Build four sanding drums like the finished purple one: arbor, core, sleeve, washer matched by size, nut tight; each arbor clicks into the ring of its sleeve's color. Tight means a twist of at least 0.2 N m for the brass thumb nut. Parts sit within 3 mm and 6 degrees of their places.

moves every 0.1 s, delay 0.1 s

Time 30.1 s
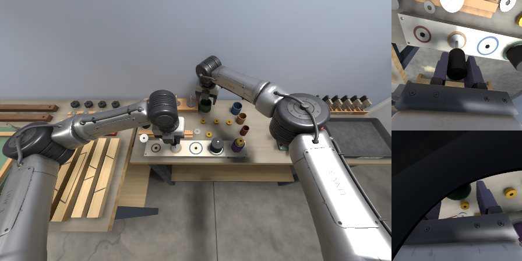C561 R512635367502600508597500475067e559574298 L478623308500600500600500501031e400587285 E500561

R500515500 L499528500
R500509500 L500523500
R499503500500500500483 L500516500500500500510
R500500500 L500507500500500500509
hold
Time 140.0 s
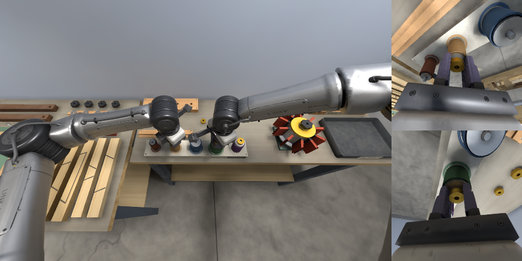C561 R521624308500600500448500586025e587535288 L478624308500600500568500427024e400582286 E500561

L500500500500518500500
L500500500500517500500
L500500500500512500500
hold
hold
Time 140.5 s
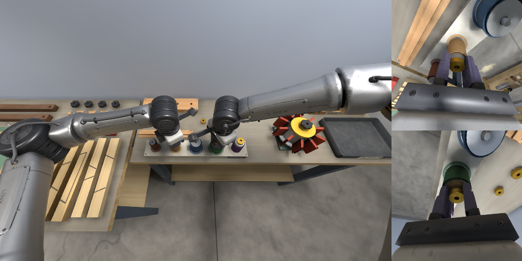C561 R521624308500600500448500586025e587535288 L478624308500600500551500414025e400582286 E500561

R500500501501501500511 L500500500500501500510
hold
hold
hold
hold
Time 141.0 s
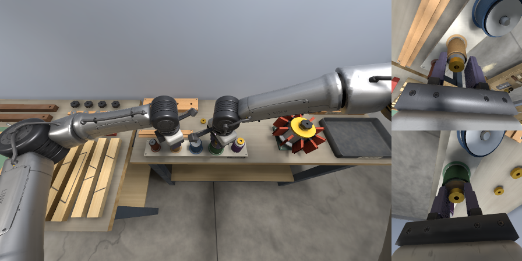C561 R521624308500600500449500586036e587535288 L478624308500600500551500414035e400582286 E500561

hold
R500498499500499500500
R500491500500493500500
R502483501500484500514
R507483502500469500500
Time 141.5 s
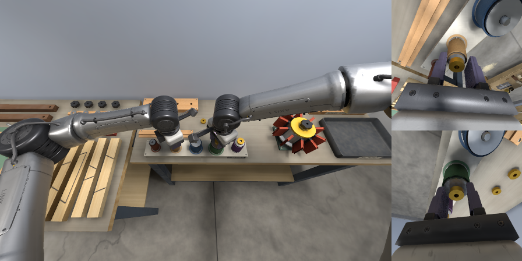C561 R521621308500600500439500580036e589534287 L478624308500600500551500414035e400582286 E500561

R513489504500457500500
R516494505499452500500
R518496506500451500500e519507494 L500498500
R519497506500450500500e519506493 L501488501500499500500
R519497506500450500500e518507493 L503479503500497500503
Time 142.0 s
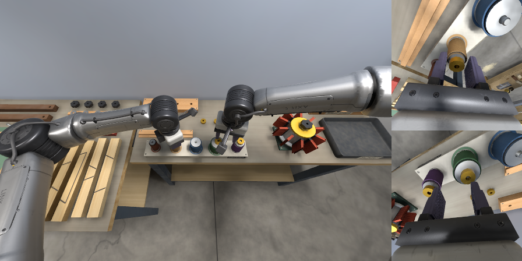C561 R529617311500600500400500505050e599537284 L478622308500600500551500414035e400581286 E500561

R518497506500450500500e518508493 L510483513500493500500
R518497506500450500500e517507493 L519495524500490500500
R519497506500450500500e516507493 L525507531500488500500
R519497507500451500500e516506492 L528514534500487500500
R519497506500450500500 L528518535500487500500
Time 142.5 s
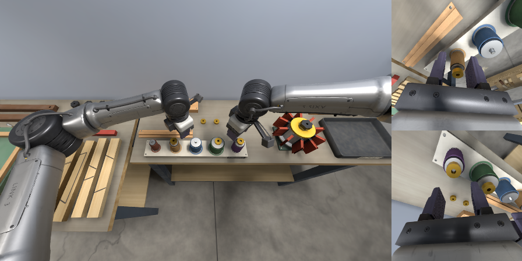C561 R539615315500600500437500423050e608541280 L488621321500600499566500425038e412580292 E500561

R518497506500450500500 L528518536500487500500
R518497506500450500500 L529518536501487500500e540503508
R518497506501450500500 L529518535501487500500
R519497506501451500500e512505492 L526520533501487500500
R519497506500451500500e511503492 L523523529501488500500
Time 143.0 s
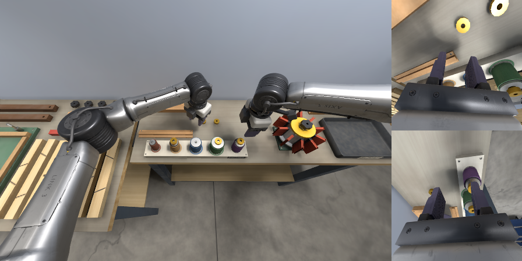C561 R549613318500600500524500403050e616545276 L503631340500600499582500443038e435583296 E500561

R518497506500450500500e511504492 L515523519501490500500
R518497506500450500500e511506492 L507521509501493500500
R518497505500450500500e510505492 L501514503
R517497505500450499500e509504493
R517497506500452499500e509504493
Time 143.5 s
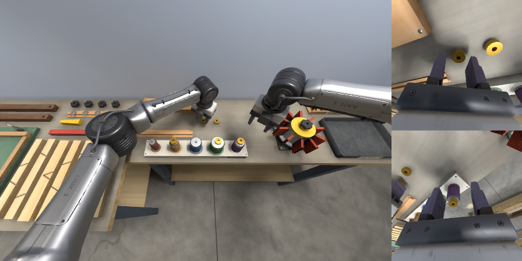C561 R559612321500600500592500462050e622548272 L507639345500600500588500452038e443586296 E500561

R516498506500458500500e507503494
R510499503500474500500e505503496
hold
hold
R500500500500500500500
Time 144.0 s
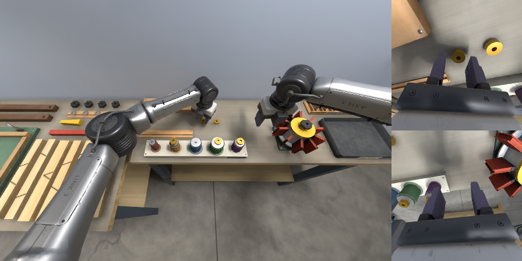C561 R564611323500600500600500501050e624549270 L507639345500600500588500452038e443587295 E500561

R500500500
hold
L500501500
L501507500500499500500
L502514499
L502516498
L500513499500500500481
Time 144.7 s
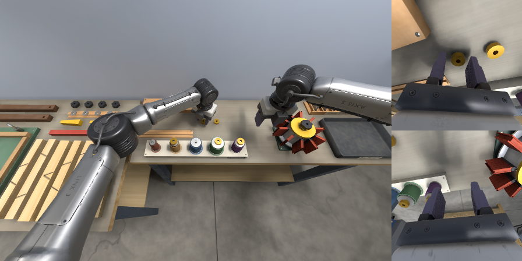C561 R564611323500600500600500502050e624549270 L508643345500600500588500453038e444589295 E500561

L499507501
hold
L500500500
hold
hold
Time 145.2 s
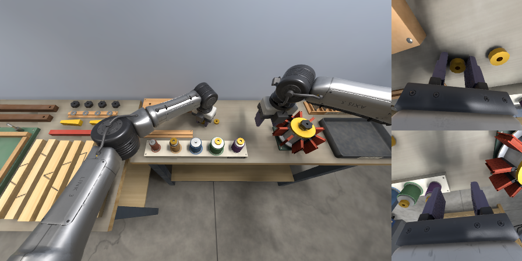C561 R564611323500600500600500502050e624549270 L508646345500600500588500453025e444590295 E500561

hold
hold
L499498500500499500494
L497490498500495500500
R498501501500502500500 L493481495500490500500
R490507506500512500500 L482479487500482500500
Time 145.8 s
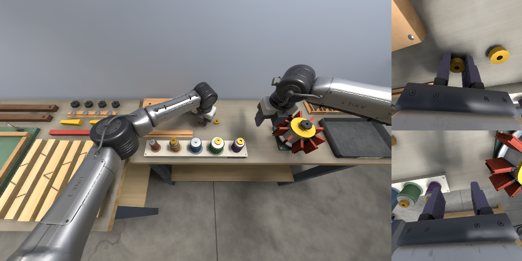C561 R564611323500600500600500501050e624549270 L507643344500600500590500457024e441589295 E500561

R480514511500524500489 L471481480500476500500
R471520515500535500500 L464482476499473500500
R466524518500542500500e468505527 L463481474499471499500e451495493
R465525520500545500500e464506527 L463481473499470500500e453494491
R464525520501545500500e464509525 L463481473499470500500e456494489
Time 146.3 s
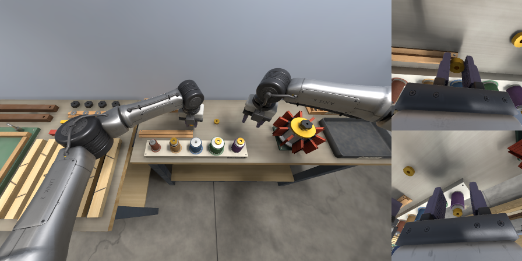C561 R550621330500600500584500446039e609552282 L491632332500600501600500503024e417586292 E500561

R465525520501545500500e463513524 L463481473499470500500
R465525520500545500500e461513522 L462481473500470500500
R465525520500545501500e460514520 L462481473500470500500
R466524518501543500500 L463482473499470500500
R472519515501536500500 L464482474499471500500
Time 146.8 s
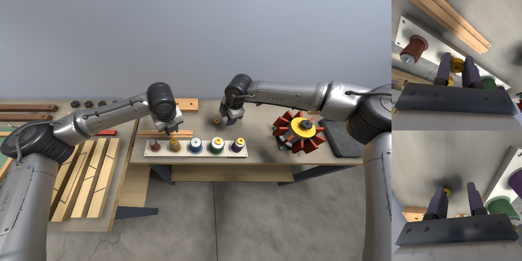C561 R531634341500600499516499401039e588559294 L471622318500600501583499556024e394583283 E500561

R480514511501526500500 L466485475499473500500
R491507506500513500500 L475493481499478500500
R498502502500504500500 L484503488499484500500
L493507495499491500500
L498507499
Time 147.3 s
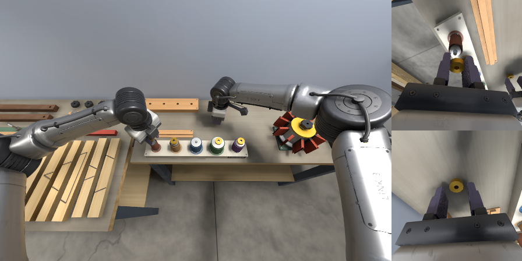C561 R524639344500600500484500401039e582562296 L457618308500600500554500584024e383583275 E500561

L500504500
hold
hold
R500507500
R500514500
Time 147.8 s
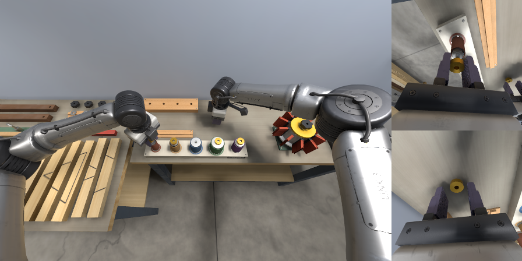C561 R524639345500600500484500401039e582563296 L457620307500600500553500585024e383584275 E500561

R500516499
R500513500
R500508500 L500500500
hold
hold
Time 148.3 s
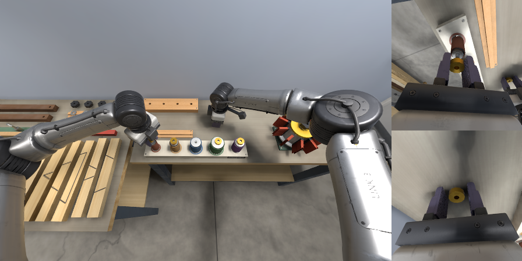C561 R524646344500600500484500401039e581566296 L457620307500600500553500585024e383584275 E500561

R500499500500500500481
hold
hold
hold
hold
hold
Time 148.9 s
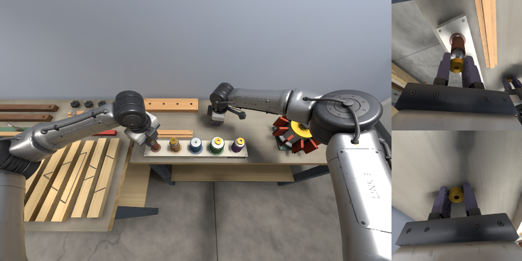C561 R524646344500600500484500401026e581566296 L457620307500600500553500585024e383584275 E500561

R499498500
R497489497500501500493
R494479491500502500500
R488474481500503500500
R481474471500504500500
R476474465500504500500e497474498
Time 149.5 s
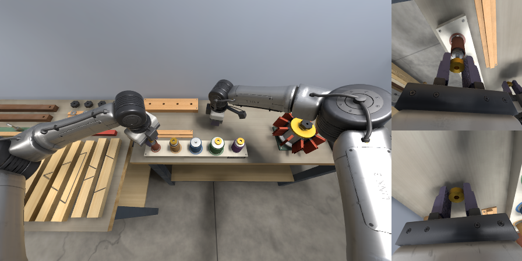C561 R520637338500600500481500402026e582558295 L457620307500600500553500585024e383584275 E500561

R474474463500504500500
R474474463499505500500
R475474463499505500500
R475474464499505500500
R476476466500504500500
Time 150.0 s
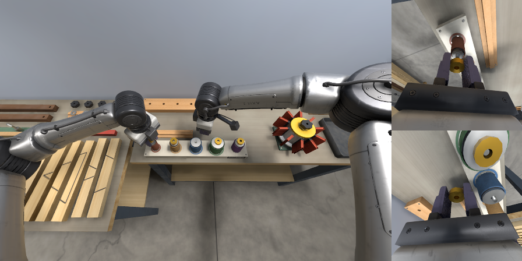C561 R506623318500600500472500404026e578546294 L457620307500600499553500585024e383584275 E500561

R482487474500503500500
R488499482500503500500
R495505492
R499506498
R500504500
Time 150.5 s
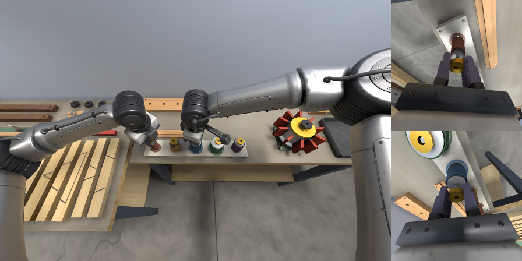C561 R500619308500600500467501406026e574543294 L457620307500600499553500585024e383584275 E500561

hold
hold
hold
R499507501 L500504501
R499513501 L500509502
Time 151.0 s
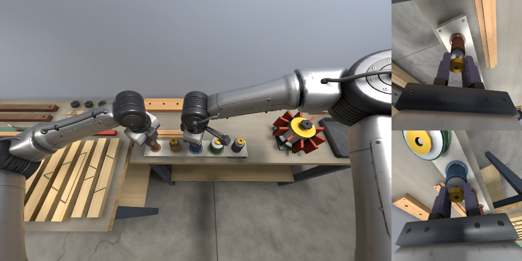C561 R499621308500600501467501405026e574544294 L457621308500600500553500585024e383584275 E500561

R499510500 L500510501
R500503500 L500507500
hold
L500501500
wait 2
R500501500500525500500e497494499 L500501500501525500500
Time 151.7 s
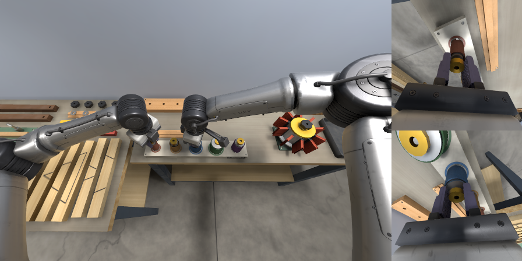C561 R499623308500600500467500405026e573546295 L457624308500600499553500585024e383585274 E500561

R500501500500550500500 L501502500501550500500
R501502500500559500500 L501502499500560500500
R501502499500559501500e495490498 L502502499500560500500e500495502
R501502499500560500500 L502502499500560500500
R500502499500560500500 L502502498500561499500
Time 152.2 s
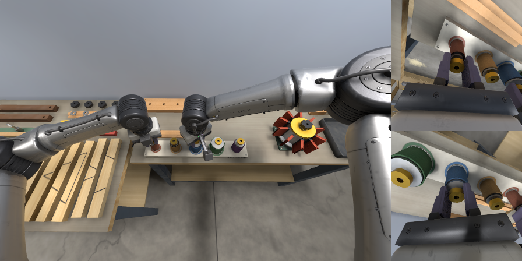C561 R500623308500600500405500468026e571540294 L457623308500600500600500510024e383583275 E500561

R500502498500560500500 L502502497500561499500
R500502498500560500500e491487497 L502502497500561500500e499494501
R500502498500560500500 L502502497500561499500
R499502498500560500500 L501502496500561499500
R499502498500560501500 L501502496500561500500
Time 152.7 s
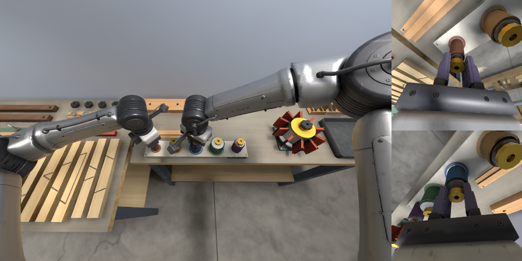C561 R500624308500600500430500572026e567534292 L457624308500600500552500415024e382581275 E500561

R499502498500556501510 L501502496499557500510
R499502498500536500507 L501502496499537500509
R499502498500510500500 L500502496500511500500
R499501499500478500500e502503501 L500501496499479500500e499498500
R500499499500453500500 L500501496499453500500
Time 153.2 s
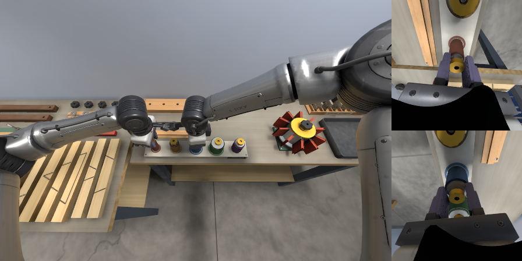C561 R499624308500600500474500597033e565531291 L457624307500600500503500400031e382580275 E500561

R500499500500442500500 L500500499500442500500
R500499501500440500500 L499499501500440500500
R499499500500440500500 L499499501500440500500
R500500500500440500500e507511503 L500499501500440500500e500501500
R500500500500440500500 L500500500500440500500
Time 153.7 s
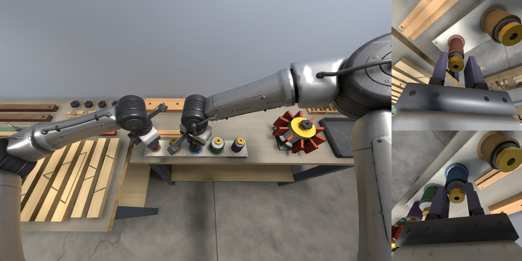C561 R499623308500600500405500531033e570538293 L457623307500600500585500448033e382582275 E500561

R500500500500440500500 L500500500500440500500
R500500500500440500500 L500500500500440500500
R500500500500440500500e505509502 L500500500500440500500
R500500500500440500500 L500500500500440500500
R500500500500444500487 L500500500500444500487e501503500
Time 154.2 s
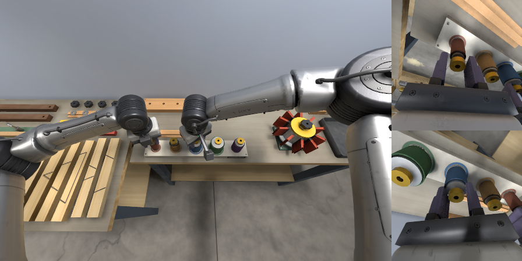C561 R499623308500600500431500428033e573544295 L457623307500600500584500554033e383585274 E500561

R500500500500465500500 L500500500500464500500
R500501500500491500500 L500500500500491500500
R500500500500522500500 L500500500500522500500
R500500499500547500500e497490498 L500500500500547500500
R500500499500558500500 L499500498500559500500
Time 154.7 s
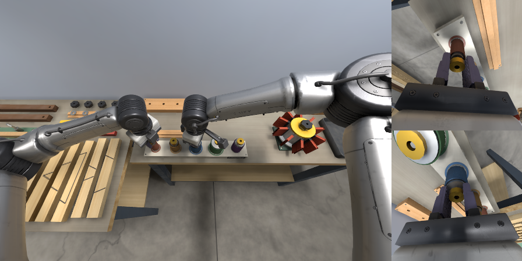C561 R499623308500600500445500416025e573544294 L457623308500600500572500569024e383584274 E500561

R500500499500560500500 L499500498500561500500e498493500
R500500499500560500500 L500500498499560500495
R499500499500560500500e493489498 L500500498499560500500
R499500499500560500500 L500500498500561500500
R499501499500560501500e491487497 L500500498500561500500
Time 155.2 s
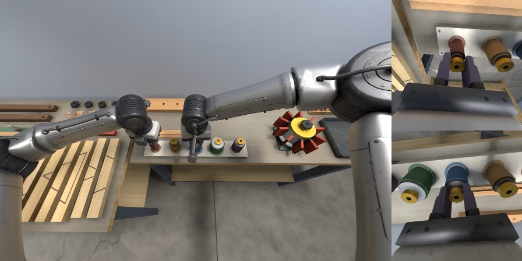C561 R500623308500600500401500513025e570538293 L457623308500600500594500466024e382582274 E500561

R499501499500560500500 L500500498499561500500
R499500499500560500500 L500500498500561500500
R499500499500560500500 L500500498500561500500
R499500499500556500510 L500500498499557500510e500494501
R499500499500535500509 L500500498500537500509
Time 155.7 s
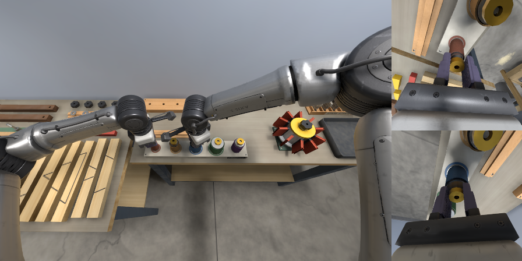C561 R500623308500600500468500595025e565531291 L457624308500600500510500401024e382580275 E500561

R499500499500509500500 L500500498500510500500
R499500499500478500500 L500500498499478500500
R498500499500453500500 L500500499500454500500
R498500499500441500500e509512504 L500500500500443500500
R499500499500439501500 L500500499500440500500
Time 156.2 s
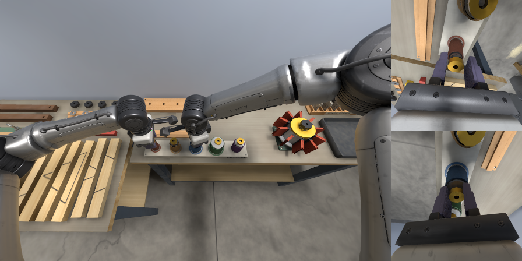C561 R500623308501600500447500585025e567534292 L457623307500600500534500406033e382581275 E500561

R499500499500438501500 L499500500500439500500e500501500
R500500500500439500500 L500501500500440500500
R500501500500440499500e505511503 L500500500500440500500
R500500501500440500500 L500500500500441500500
R500500500500440500500 L500500500500440500500
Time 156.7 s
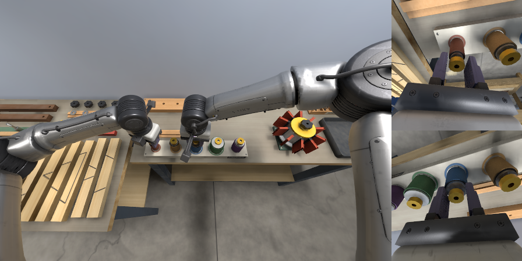C561 R499623308500600500401500487034e571541294 L457623307500600500600500490033e382583275 E500561

R500500500500441500500 L500500500500440500500
R500500500500440500500e504508501 L500500500500441500500e500502499
R500500501500444500487 L500500500500445500487
R500500500500464500500 L500500500500464500500
R500501500500487500500 L500500500500486500500
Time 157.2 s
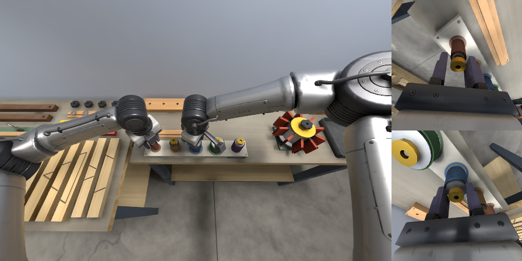C561 R499623308500600500463500407034e574546295 L457623307500600500558500581033e383585274 E500561

L500500500
R500500500500500500500
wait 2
R500500499500500500493 L499500499499500500493
R500500499500500500504 L499500498499500500504
hold
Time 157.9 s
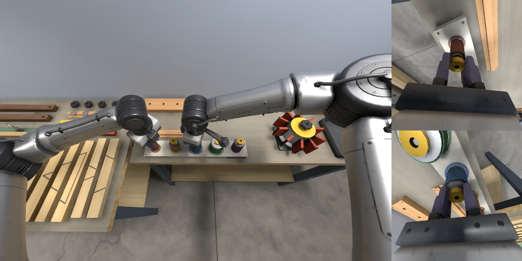C561 R499623308500600500468500405026e574546295 L457623308500600500553500585026e383585274 E500561

hold
hold
R500500499500525500500 L499500498500525500500
R500500499500550500500e497490498 L499500498500550500500
R500500499500559500500 L499500499500560500500
R500500499500559500500 L499500499500561500500
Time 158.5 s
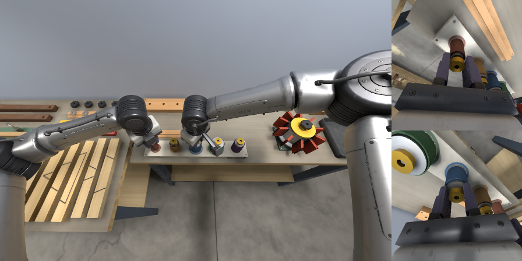C561 R499623308500600500421500439026e572543294 L457623307500600500591500542026e383584274 E500561

R499500499500560500500e494489498 L499500499500561500500e499492501
R499500499500560500500 L499500499500560500500
R499500499500560500500 L500500499500560500500
R499500499500560501500e493488497 L500500499500560500500
R499500499500560501500 L500500499500560500500
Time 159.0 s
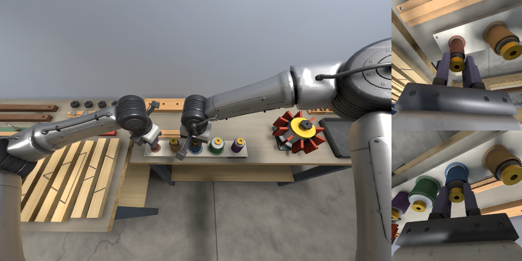C561 R500624308500600500411500545026e569537293 L457624307500600500577500436026e382581274 E500561

R499500499500560500500 L500500499500560500500
R499500499500559500500 L501500499500560500500
R499500499500555500510e488485495 L501500498500556500510e500494501
R499500499500536500507 L501500498500536500507
R499500499500510500500 L501500498500510500500
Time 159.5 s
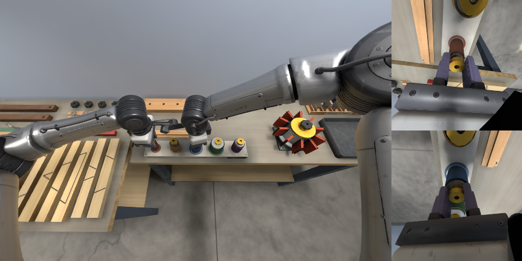C561 R500624308500600500487500599026e564531291 L457624308500600500490500400026e382579275 E500561

R499500499500478500500 L501500498500478500500
R499500499500452501500 L501500498500453500500
R500500500500442500500 L500500500500442500500
R500500501500440500500 L500500501500440500500e500501500
R499500501500440500500 L500500500500440500500
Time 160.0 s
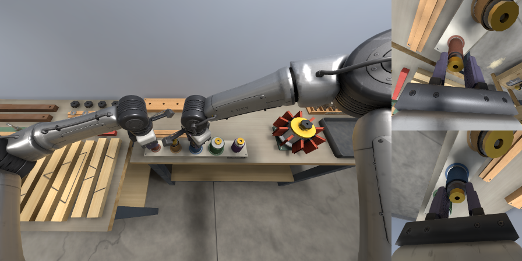C561 R499623308500600500421500561033e568536293 L457624307500600500563500422033e382581275 E500561

R500500500500440500500 L500500500500440500500
R500500500500440500500e506508502 L500500500500440500500
R500500500500440500500 L500500500500440500500
R500500500500440500500 L500500500500440500500
R501501500500441500500 L500500500500440500500
